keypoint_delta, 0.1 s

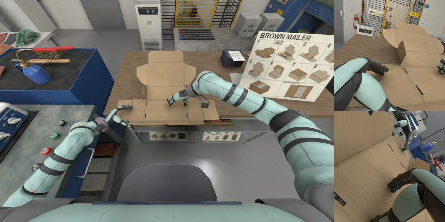R 58 481 349, -2 98 17, -100 -3 2, 64, tips 12 1 105, 16 79 106, 4 75 105. L -180 476 274, 83 53 16, 14 6 -99, 81, tips 13 15 101, 18 -92 103, 3 -94 103. Base. Head 0 50. Camera 1355, 0 84 54, 100 0 0

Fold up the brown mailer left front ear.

R498508501490498499520501499t501506501i501496501m500500500 L510495512502498504495503504t501502499i500497498m500498499 B500500500
